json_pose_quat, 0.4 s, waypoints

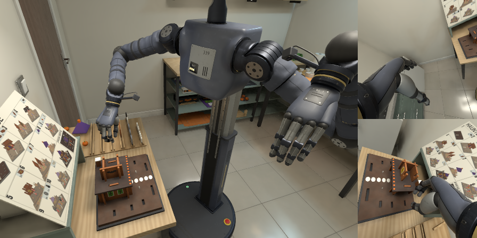R 445 -190 181, 1 2 -100, 85 53 2, 22, tips 15 28 124, 23 65 126, 6 65 125, -10 41 65, -22 39 59. L 287 425 448, 0 0 -100, -100 0 0, 96, tips 15 12 123, 21 -106 124, 4 -106 125, -13 -107 122, -28 -104 102. Base. Camera 720 514 731, -58 -61 -54, -73 68 3
{"right": {"position": [0.445, -0.190, 0.181], "rotation": [0.002, 0.484, 0.875, 0.011], "gripper": 0.022, "thumb": [0.015, 0.028, 0.124], "index": [0.023, 0.065, 0.126], "middle": [0.006, 0.065, 0.125], "ring": [-0.010, 0.041, 0.065], "little": [-0.022, 0.039, 0.059]}, "left": {"position": [0.287, 0.425, 0.448], "rotation": [0.001, 0.707, -0.707, 0.000], "gripper": 0.096, "thumb": [0.015, 0.012, 0.123], "index": [0.021, -0.106, 0.124], "middle": [0.004, -0.106, 0.125], "ring": [-0.013, -0.107, 0.122], "little": [-0.028, -0.104, 0.102]}, "base": [0.000, 0.000, 0.000]}

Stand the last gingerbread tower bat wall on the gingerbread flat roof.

{"right": {"position": [0.379, -0.292, 0.151], "rotation": [0.004, 0.666, 0.746, 0.004], "middle": [0.006, 0.066, 0.125], "ring": [-0.010, 0.041, 0.066], "little": [-0.021, 0.039, 0.059]}, "left": {"position": [0.288, 0.426, 0.448]}}
